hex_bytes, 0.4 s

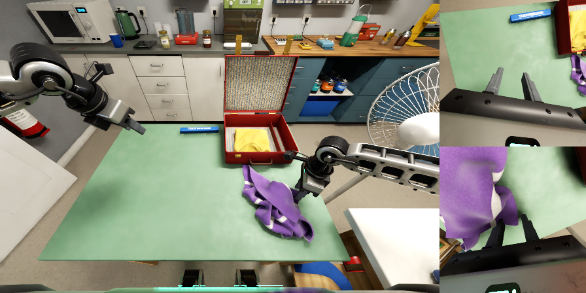R 281 497 225, -3 100 -8, 41 8 91, 36. L -252 287 326, 15 92 37, 93 0 -37, 40. Base. Head 0 49. Camera 527, 0 75 66, 100 0 0

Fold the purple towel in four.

7FD7FC839800800800ACC7ED7E47E87C585289CA2E800800800800800
